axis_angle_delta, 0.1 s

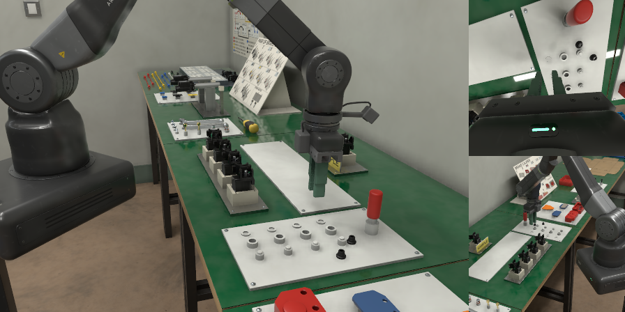R 284 -494 75, 0 1 -100, -78 -63 -1, 20. Base. Camera -393 -738 406, 79 50 -35, 54 -84 0

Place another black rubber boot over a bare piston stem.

position: -1.8 -4.4 -1.3; rotation: -0.95 0.28 -0.13 0.3
base: 0.0 0.0 0.0
